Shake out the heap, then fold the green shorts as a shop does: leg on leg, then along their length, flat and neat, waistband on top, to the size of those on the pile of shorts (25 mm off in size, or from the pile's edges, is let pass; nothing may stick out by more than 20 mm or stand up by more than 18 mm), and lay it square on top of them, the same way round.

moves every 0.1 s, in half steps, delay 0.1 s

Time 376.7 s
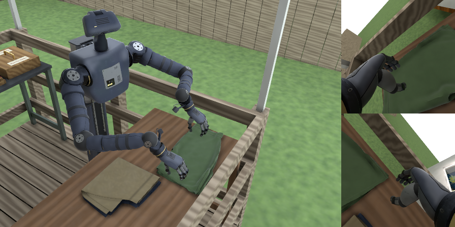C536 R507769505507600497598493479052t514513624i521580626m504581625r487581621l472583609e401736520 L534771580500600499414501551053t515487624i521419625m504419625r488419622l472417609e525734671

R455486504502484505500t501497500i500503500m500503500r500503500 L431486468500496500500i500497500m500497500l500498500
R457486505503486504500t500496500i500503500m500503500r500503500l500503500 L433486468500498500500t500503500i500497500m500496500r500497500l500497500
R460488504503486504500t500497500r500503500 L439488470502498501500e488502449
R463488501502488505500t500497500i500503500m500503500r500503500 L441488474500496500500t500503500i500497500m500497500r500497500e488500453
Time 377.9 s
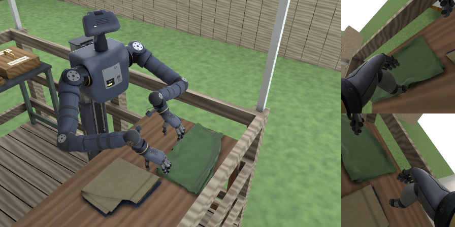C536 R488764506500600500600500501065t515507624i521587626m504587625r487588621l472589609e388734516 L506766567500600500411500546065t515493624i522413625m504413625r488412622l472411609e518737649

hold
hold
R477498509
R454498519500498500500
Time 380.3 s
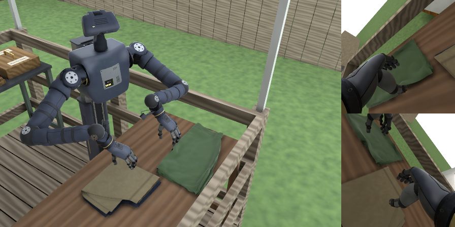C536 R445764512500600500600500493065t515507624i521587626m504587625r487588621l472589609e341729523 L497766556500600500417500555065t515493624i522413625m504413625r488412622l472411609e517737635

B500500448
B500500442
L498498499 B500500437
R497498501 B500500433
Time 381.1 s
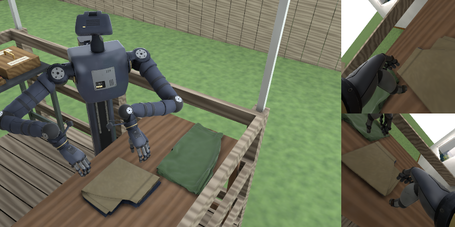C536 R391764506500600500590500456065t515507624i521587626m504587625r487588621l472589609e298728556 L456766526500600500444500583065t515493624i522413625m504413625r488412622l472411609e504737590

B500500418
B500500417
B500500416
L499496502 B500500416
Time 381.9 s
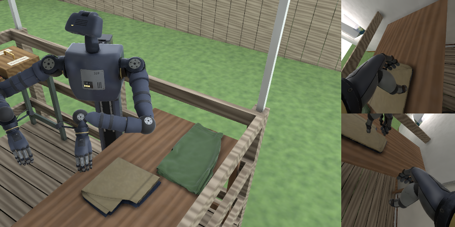C536 R325764528500600500557500418065t515507624i521587626m504587625r487588621l472589609e268728617 L392766515500600500491500600065t515493624i522413625m504413625r488412622l472411609e464737547

B500500426
B500500429
B500500434
B500500438
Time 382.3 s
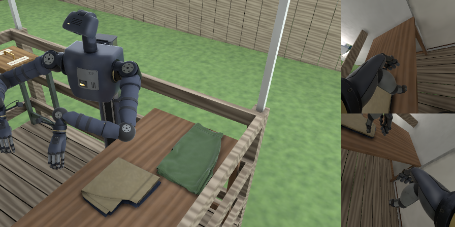C536 R301764547500600500538500407065t515507624i521587626m504587625r487588621l472589609e265728647 L363766520500600500513500599065t515493624i522413625m504413625r488412622l472411609e442737536

L503498499 B500500443
B500500448
B500500455
R501498498 B500500461
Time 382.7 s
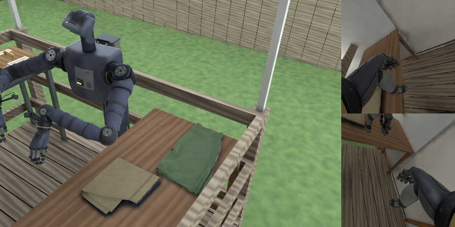C536 R286764566500600500522500402065t515507624i521587626m504587625r487588621l472589609e267728668 L343766528500600500530500596065t515493624i522413625m504413625r488412622l472411609e424737531

B500500467
B500500474
B500500481
L503498499 B500500488
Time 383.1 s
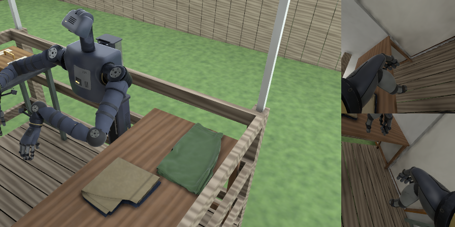C536 R279764577500600500513500401065t515507624i521587626m504587625r487588621l472589609e270729679 L332766534500600500538500592065t515493624i522413625m504413625r488412622l472411609e414737529

R502498496
B506500500
L501498498 B517500501
B530500500
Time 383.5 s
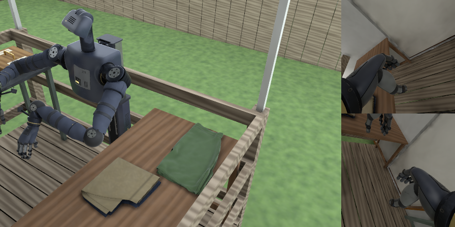C536 R278764577500600500511500401065t515507624i521587626m504587625r487588621l472589609e268729677 L330766534500600500540500592065t515493624i522413625m504413625r488412622l472411609e412737526

B541500500
R496502495 B550500501
B557501501
B561500500
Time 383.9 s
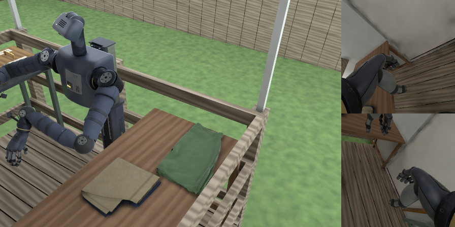C536 R267764561500600500511500401065t515507624i521587626m504587625r487588621l472589609e256729660 L319766518500600500540500592065t515493624i522413625m504413625r488412622l472411609e400737509

B563500498
B562500500
B558500501
B551500500
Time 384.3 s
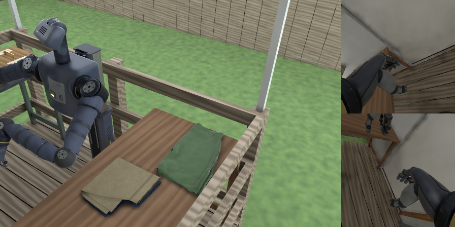C536 R251764539500600500511500401065t515507624i521587626m504587625r487588621l472589609e240729638 L303766496500600500540500592065t515493624i522413625m504413625r488412622l472411609e384737487

B542500500
B531500500
B519500499
B507500500
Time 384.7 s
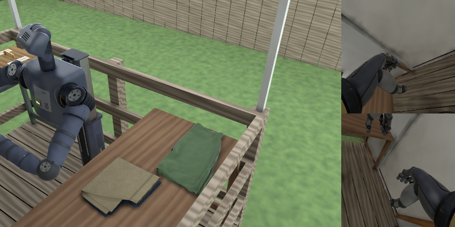C536 R241764525501600500511500401065t515507624i521587626m504587625r487588621l472589609e232729627 L293767482501600500540499592065t515493624i522413625m504413625r488412622l472411609e376737476

B501500504
B500500509
B501500514
B502500518
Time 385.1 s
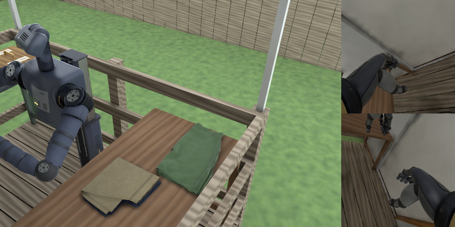C536 R242764523500600500513500401065t515507624i521587626m504587625r487588621l472589609e231729623 L295766481500600500538500592065t515493624i522413625m504413625r488412622l472411609e378737475

B502500522
R501498498 B503500527
B503500532
L503498499 B504500536
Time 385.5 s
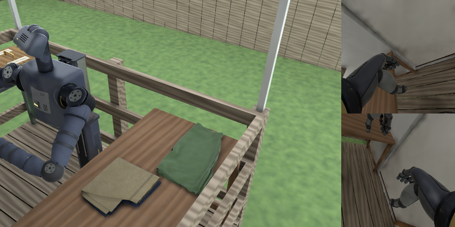C536 R246764513500600500520500402065t515507624i521587626m504587625r487588621l472589609e228729611 L302766475500600500531500595065t515493624i522413625m504413625r488412622l472411609e387737476

B505501540
B506501544
R503498499500498500500 B506501548
B506501552
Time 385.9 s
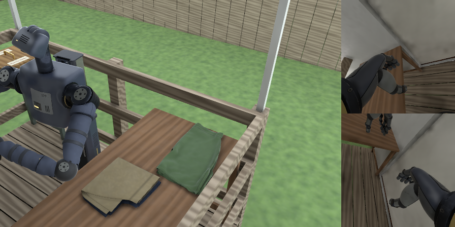C536 R256764496500600500532500405065t515507624i521587626m504587625r487588621l472589609e226729591 L317766466500600500519500598065t515493624i522413625m504413625r488412622l472411609e401737478

L503498499 B507501556
B507501559
R501498498 B507501563
B508501566
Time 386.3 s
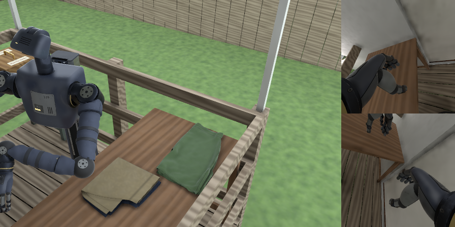C536 R273764477500600500549500413065t515507624i521587626m504587625r487588621l472589609e227729564 L338766457500600500502500600065t515493624i522413625m504413625r488412622l472411609e420737484

B509501569
B509501571
B509501575
B509501577
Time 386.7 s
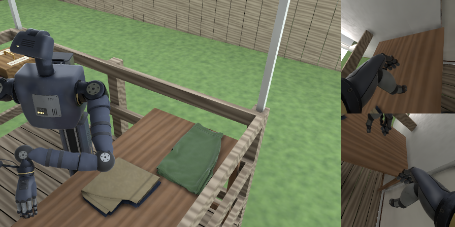C536 R298764456500600500567500425065t515507624i521587626m504587625r487588621l472589609e234729531 L366766451500600500480500598065t515493624i522413625m504413625r488412622l472411609e440737495

B509501578
B509501580
L502498501 B509501582
B510501584
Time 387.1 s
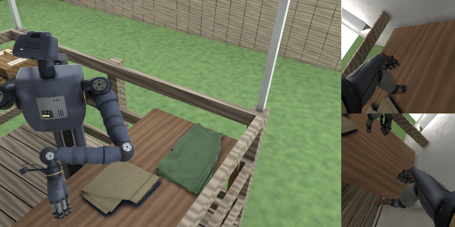C536 R331764441500600500583500444065t515507624i521587626m504587625r487588621l472589609e251729497 L398766452500600500457500590065t515493624i522413625m504413625r488412622l472411609e459737513

B510502584
B510502585
R502498501 B510502585
B510502585
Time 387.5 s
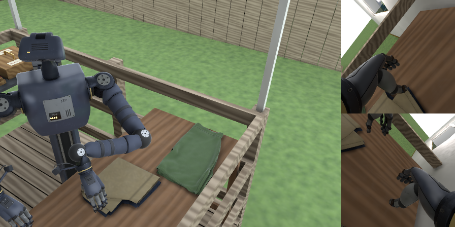C536 R369764434500600500594500467065t515507624i521587626m504587625r487588621l472589609e277729467 L431766462500600500435500576065t515493624i522413625m504413625r488412622l472411609e474737537

B510502585
B510502585
B510502584
B509502583
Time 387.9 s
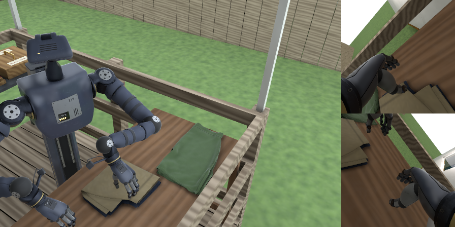C536 R408764436500600500600500493065t515507624i521587626m504587625r487588621l472589609e311729445 L460766479500600500417500556065t515493624i522413625m504413625r488412622l472411609e482737563

B509502582
B509502581
B509502579
B509502577
